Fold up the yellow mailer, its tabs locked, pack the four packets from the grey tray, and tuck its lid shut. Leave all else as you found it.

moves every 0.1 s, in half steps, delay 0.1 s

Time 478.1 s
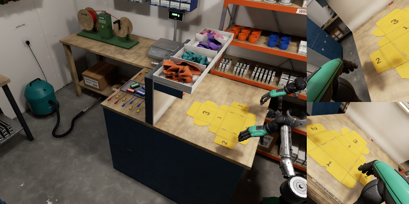C539 R699738543501600499408501538096t515488623i521606624m504606625r487607622l472604602e804673518 L640738466500600500592500461096t515512623i521394624m504394625r487393622l472396602e647710374

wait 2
R500502500e498494504 L500502500e502496498
Re497486508 Le504490496
Re497478510 Le509484493
Re495474512 Le509482493
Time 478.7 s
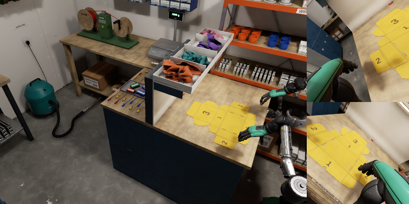C539 R699738543501600499407501538096t515488623i521606624m504606625r487607622l472604602e804671520 L640738466500600500592500462096t515512623i521394624m504394625r487393622l472396602e647708373

Re495472513 Le511478493
R498502500e492472515 Le511476491
Re492470515 Le511472491
Re494474515 Le511474493
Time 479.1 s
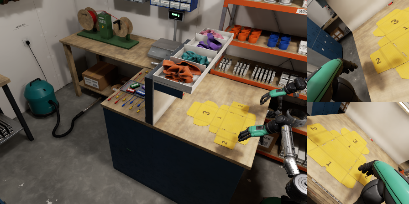C539 R699738543501600499408501538096t515488623i521606624m504606625r487607622l472604602e803666522 L640738466500600500592500462096t515512623i521394624m504394625r487393622l472396602e649704372

Re496476516 Le511474493
R500500500e494476515 Le511474493
R500498500e495478513 L500500498e511476495
R500498500e497484512 Le508480497
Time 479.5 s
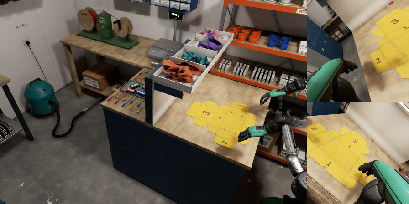C539 R699738543501600499408501538096t515488623i521606624m504606625r487607622l472604602e801660526 L640738466500600500592500461096t515512623i521394624m504394625r487393622l472396602e652697370

Re499490508 L500500500e506484497
R500498500 L500498500e504488498
hold
R500498500
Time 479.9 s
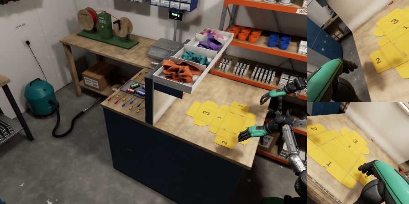C539 R699738543501600499408501538096t515488623i521606624m504606625r487607622l472604602e801658527 L640738466500600500592500462096t515512623i521394624m504394625r487393622l472396602e653694370

hold
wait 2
L500498500
B500498499
B500491496
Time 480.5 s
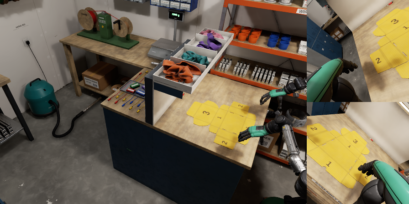C539 R699738543501600499408501538096t515488623i521606624m504606625r487607622l472604602e801658527 L640738465500600500592500462096t515512623i521394624m504394625r487393622l472396602e653694370

B500481492
B500471489
B499463486
B499456483
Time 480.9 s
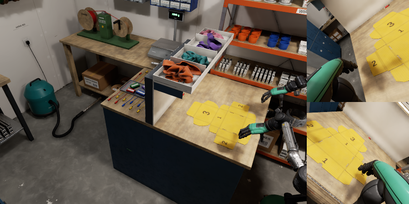C539 R706737552501600500409501540096t515488623i521606624m504606625r487607622l472604602e809658536 L645738476500600500591500459096t515512623i521394624m504394625r487393622l472396602e656694383

B499452480
B499450479
B498450480
B499452481
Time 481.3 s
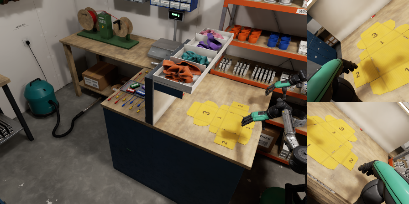C539 R723738574501600499411501546096t515488623i521606624m504606625r487607622l472604602e825658552 L658738502500600500589500454096t515512623i521394624m504394625r487393622l472396602e663694409

B499457482
B499463484
B499470488
B500479492
